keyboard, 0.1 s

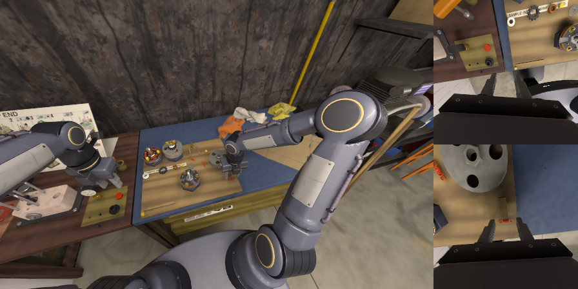R 72 618 367, 0 100 0, 98 0 22, 46. L -353 462 239, 0 100 0, 100 0 1, 40. Base. Camera 666, 0 74 67, 100 0 0

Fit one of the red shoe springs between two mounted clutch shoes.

R> f5
